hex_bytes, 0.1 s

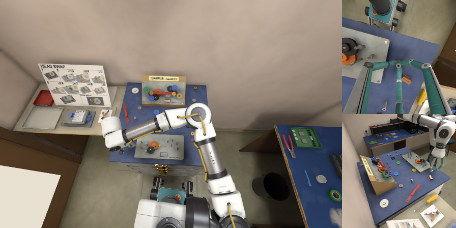R -256 877 252, 0 100 0, -95 0 30, 9, tips 0 -12 199, 8 5 200, -9 6 199. Base. Camera 904, 0 88 47, 100 0 0

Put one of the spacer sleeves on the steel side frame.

7F07CA7658018027D5FFF800800800800800800800800800800800800
